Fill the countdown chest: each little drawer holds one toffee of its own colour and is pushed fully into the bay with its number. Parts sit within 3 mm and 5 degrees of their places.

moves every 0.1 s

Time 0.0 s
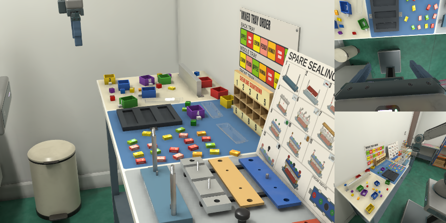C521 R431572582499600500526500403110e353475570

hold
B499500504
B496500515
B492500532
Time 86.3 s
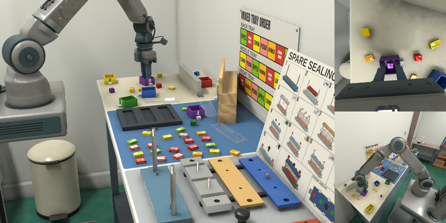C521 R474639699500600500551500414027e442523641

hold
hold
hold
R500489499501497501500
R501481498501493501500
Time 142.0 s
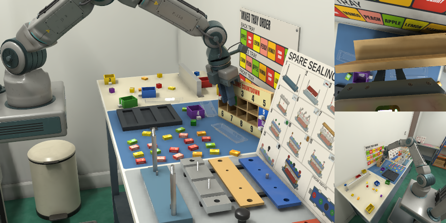C521 R547625583523597512549500413025e455530568

R500500500500500500495
hold
hold
hold
R500500500500500500497
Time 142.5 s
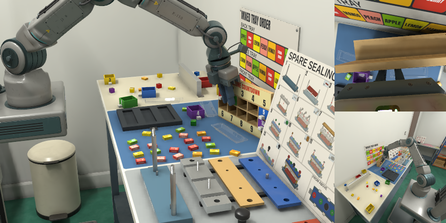C521 R547625583523597512549500413020e455530568

hold
R500500500500500500496
hold
R500500500500500500493
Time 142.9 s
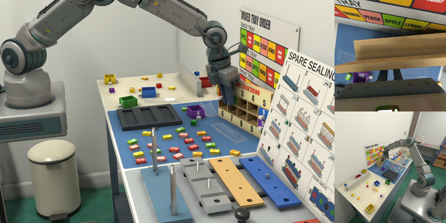C521 R547625583523597512549500413014e455530568

hold
hold
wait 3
R498499500501500500500
R497499499
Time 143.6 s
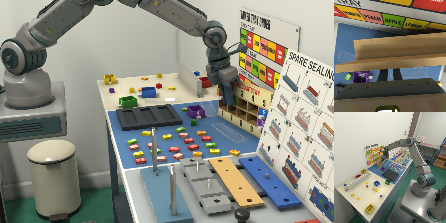C521 R547625583523597513549500413013e455530568

R495500497
R493500497
R491500496
R489499494
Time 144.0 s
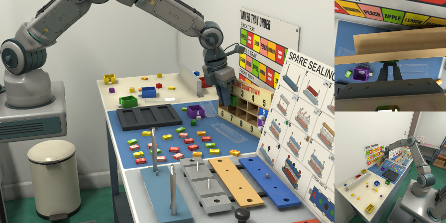C521 R544625581523597513549501413013e453528567

R489500494
R489499494
R490500495
R491499495
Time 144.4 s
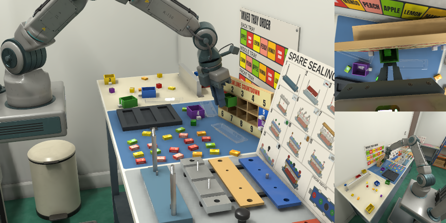C521 R539625579523596513549501413013e450525565

R492500496
R494500497
R495500498
R497500498
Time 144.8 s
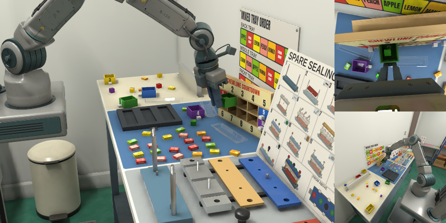C521 R537625577523597513549501413013e448524564

hold
hold
hold
R489500494
R479500490e485490490
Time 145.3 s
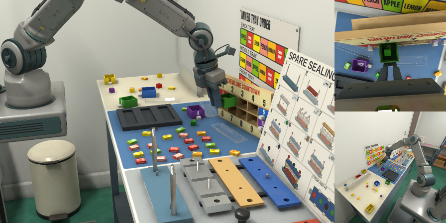C521 R537625577523597513549501413013e447523564

R473499492
R476499502500501500500
R481500521
R483500538500502501500
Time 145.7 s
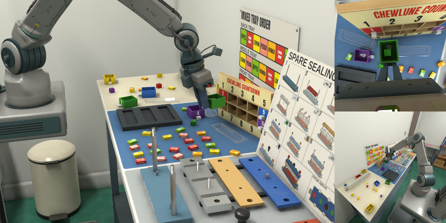C521 R526625577523596513548500412013e441517563

R483501553500503501500
R482500562500503500500
R481500564500503500500
R481500562500503500500
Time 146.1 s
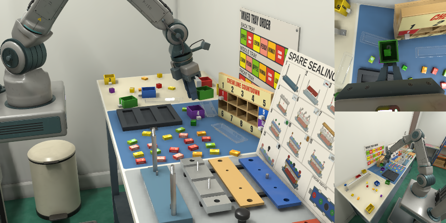C521 R518625601523597512544500410013e440511578

R482501558500503500500
R483501554500502500500
R485500550500502500500
R486500546500502501500
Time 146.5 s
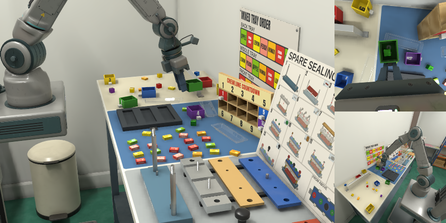C521 R511626623524597511541500409013e439507593

R487501543500502500500
R488502540500502500500
R489503537
R490504534500501500500e500502520
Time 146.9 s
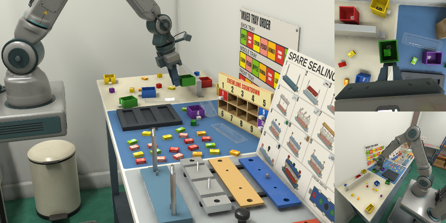C521 R505626640524597510538500408013e437506605

R490507531500502500500
R491510529
R492514525
R494517520500501500500
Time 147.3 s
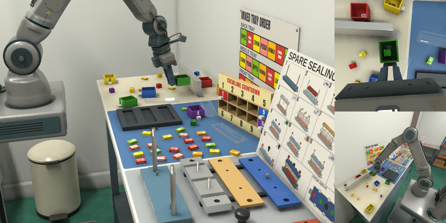C521 R501630652524597509537500407013e438508613

R496520513
R498521507
R499520502
R499516500
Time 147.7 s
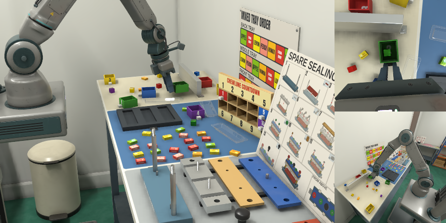C521 R500639656524597509536500407013e442512619

R500511500
R500507500
R500503500
R500501500500500500512
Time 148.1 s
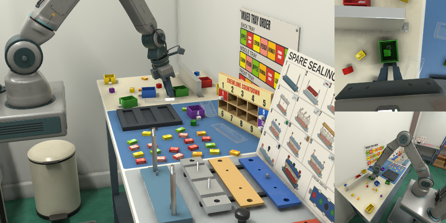C521 R500642656524597509536500407013e443514621

hold
hold
hold
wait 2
R500488499501502500500
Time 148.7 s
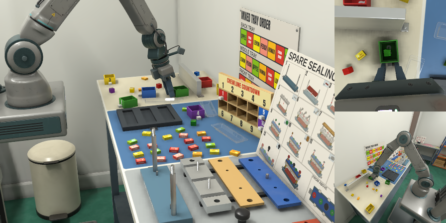C521 R500642656524597509536500407025e443514621

R501478500501506501500
R503477501503515504500
R505486502504524506500
R507491502505531507500
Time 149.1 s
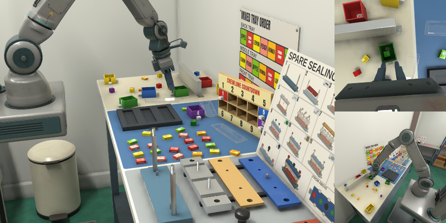C521 R501635656521597508516504401025e441511619

R507492502505534508506
R507493503504535508500
R508494502503536508503
R507494503503536507500
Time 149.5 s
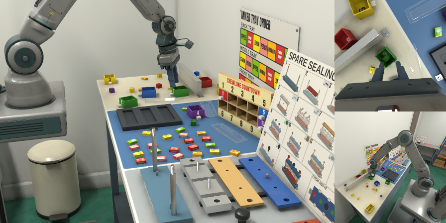C521 R504632657513599505466509406034e441513623

R507494503502536507503e504506509
R507494502501536507500
R508494502501535506500
R507495502500532505500
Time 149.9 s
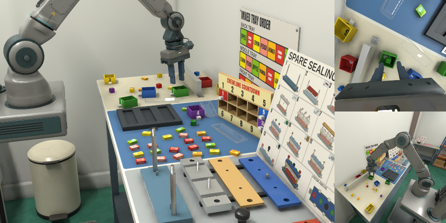C521 R507629658506600502428505431037e442515627

R505495502500527504503
R504497501499520503500
R503498501499514502500
hold
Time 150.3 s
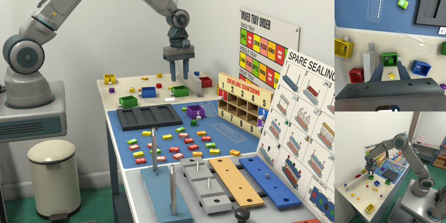C521 R509628659500600500407500462040e443518631

R500499500500502500500
hold
R500500500
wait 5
R500500500500500500460
hold
hold
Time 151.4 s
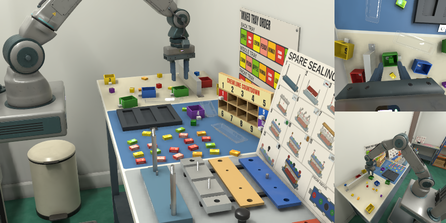C521 R509628659500600500407500464040e443518631

hold
hold
hold
hold
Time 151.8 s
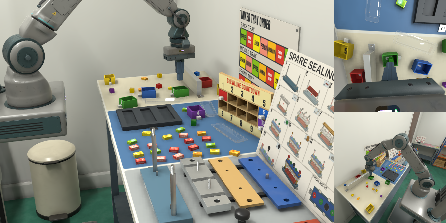C521 R509628659500600500407500464000e443518631

hold
R499503501
R498510502500501501500
R497517503
R497520504500501500500
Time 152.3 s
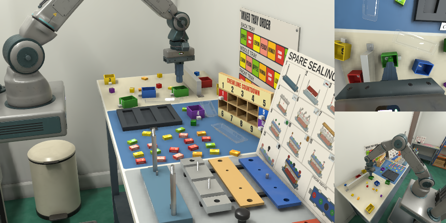C521 R508631660499600500406499465000e444519632

R497517503
R499513501
R500509499
hold
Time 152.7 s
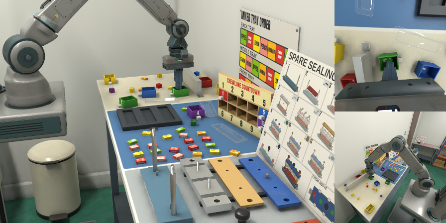C521 R508637660500600500406500465000e446522634

hold
hold
R500500500
R500501501
hold
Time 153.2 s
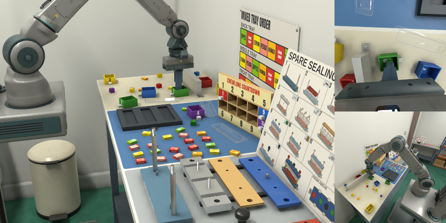C521 R507638661500600500406500465000e446522634

R500502500
hold
R500502499
R501502499
R502502498
R503502497500499500500
R504502497
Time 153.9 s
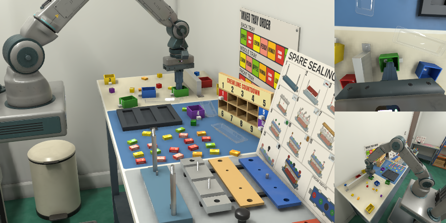C521 R508638660500600500406500465000e447522633

R503502497
hold
hold
hold
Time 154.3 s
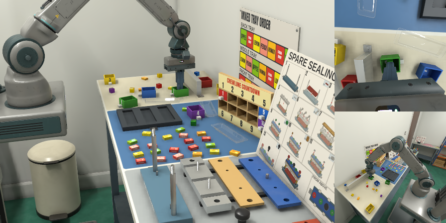C521 R509638660500600500407500464000e447523633

R499495499500495500500
R497488499500489499500
R495488498500480498500
R493493498500473498500
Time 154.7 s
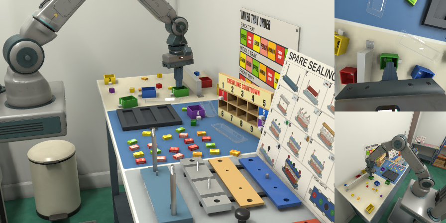C521 R507634659502600500416502446000e445520631

R492498497500468498500
R491498497500465497529
R490498496500465497500
R491498497499465497522
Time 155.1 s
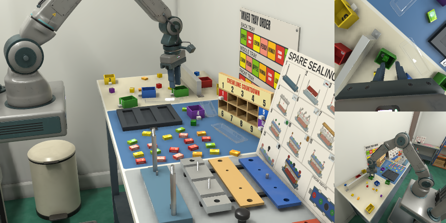C521 R504633658505600502451504413038e444516625

R491499497499465497500
R491499497499465497509
R491499497498466497500
R491499497498467497507
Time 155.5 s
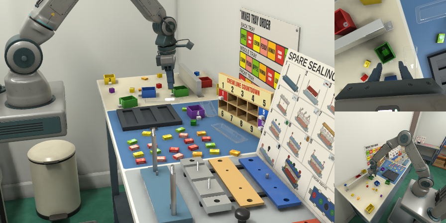C521 R500633656508600503499503400054e443513620

R493499498498470497500
R494498497498474497500
R495499498498481498500
R496500499499487498500
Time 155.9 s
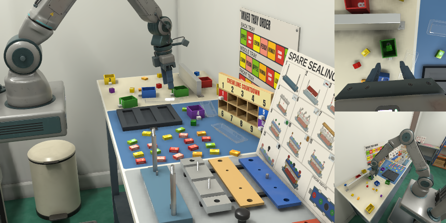C521 R498633655511599504532500405054e442512617

R498500499
R500500500500498500503
hold
R500500500
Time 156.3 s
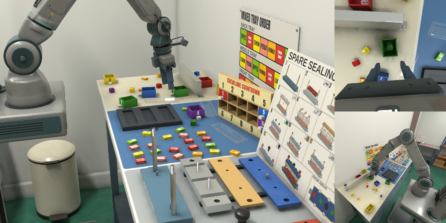C521 R498633655511599505536500407057e442511616

hold
hold
hold
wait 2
R503513500500500500468
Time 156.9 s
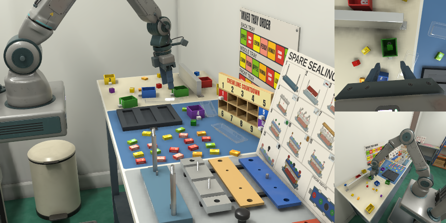C521 R498633655511599505536500407057e442511616

R505524500
R506527501
R504519501
R502510500
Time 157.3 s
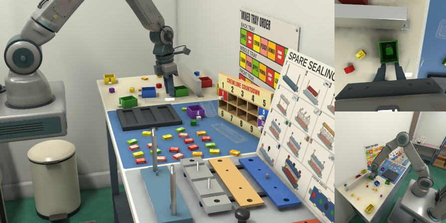C521 R500642656511599505536500407025e447517619

R501504500
hold
R499500500500500500495
hold
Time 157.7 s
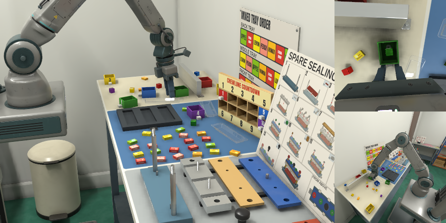C521 R500643656511599505536500407021e448517619

R500500500
hold
R500500500500500500497
hold
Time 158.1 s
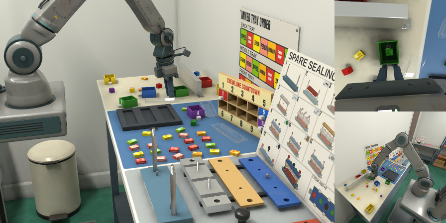C521 R500643656511599505536500407017e448517619

R500500500500500500496
hold
R500500500500500500493
hold
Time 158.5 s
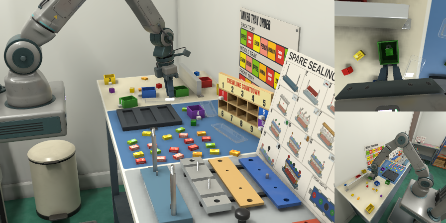C521 R500643656511599504536500407013e448517619

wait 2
R500492500
R500484499
R501475496
R503473490
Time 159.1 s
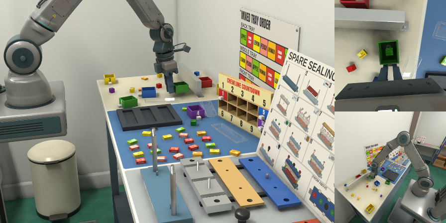C521 R500637655511599504536500407013e445514617

R505472479500499500500
R504474468
R495481459500499500500e485485470
R487489454500499500500
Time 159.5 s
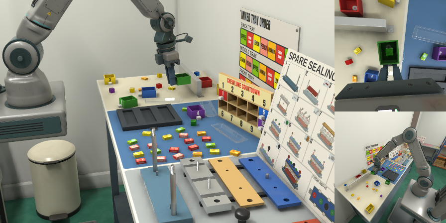C521 R501627643511599505537500407013e439508608

R488495448500498500500
R496498444500497500500
R506500442500497500500
R512501443500497501500
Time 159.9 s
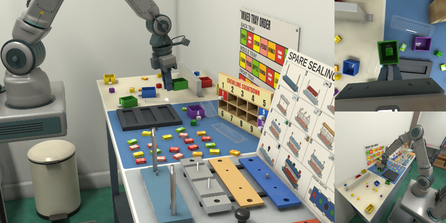C521 R499626621511599505540500408013e435505595

R516500444500497501500
R518500446500496500500
R520499449499497499500
R522499453499497500500
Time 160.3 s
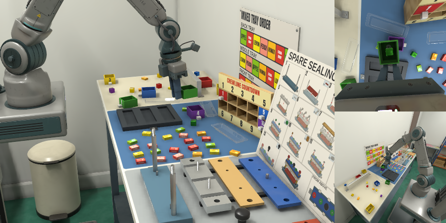C521 R507626599511599506545501411013e437508583

R524498457
R525498462500498500500
R525497467
R526497471
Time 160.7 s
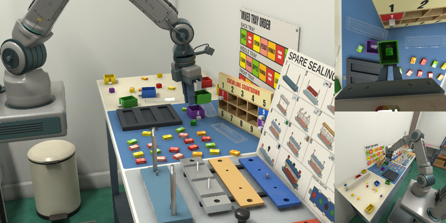C521 R517625583510599506547501412013e442513574

R526497475500499499500
R525498479
R524500487
R522502494499500500500
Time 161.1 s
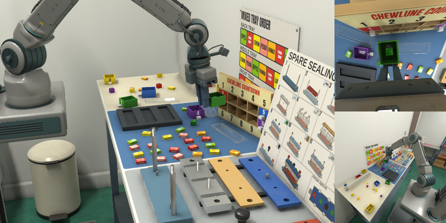C521 R528624575510599507548501412013e447520570

R517504500
R512503503
R506502502
hold
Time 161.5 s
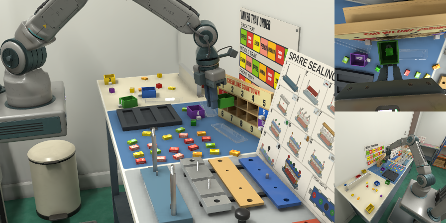C521 R533625575510599506548500412013e451523571

hold
hold
hold
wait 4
R502500501
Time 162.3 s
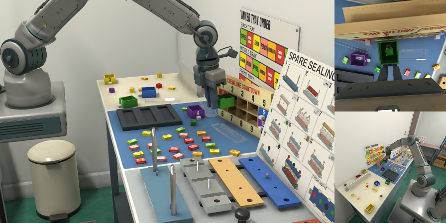C521 R533625575510599506548500412013e451523571

R504500502
R505500503
R506500503
R506500503
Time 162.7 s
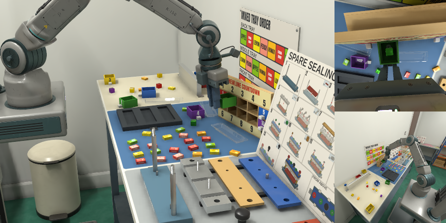C521 R535625576510599506548500412013e452524571

R505500503
hold
hold
hold
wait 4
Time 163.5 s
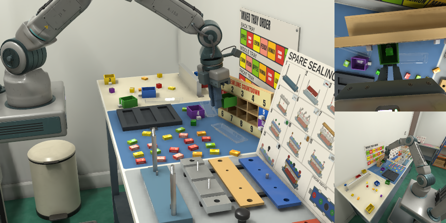C521 R536625577510599506548500412013e453525572

R505500502501500500500
R509500504
R511501506
R510500506
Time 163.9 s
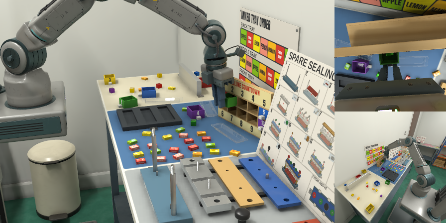C521 R540626579510599507548501412013e455527572

R508500505
R507500503
R505500502
R503500501500500500510
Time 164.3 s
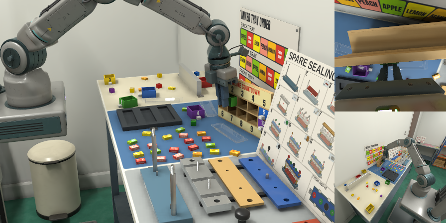C521 R542626580510599507548501412013e457529574

R501500501500500500509
hold
hold
R500500500500500499500
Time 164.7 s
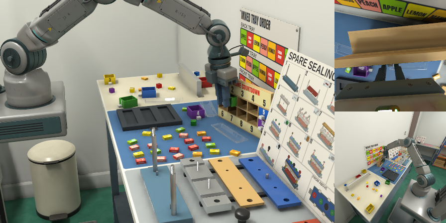C521 R543626580510599507548501412022e457530574

R499499499502500495500
R499498499503500492500
R500497500503500494500
R503499502
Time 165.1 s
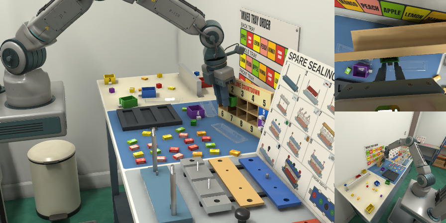C521 R542625580518598510548500412022e454527571

R504501502
R504500501
R503499502
R504500502
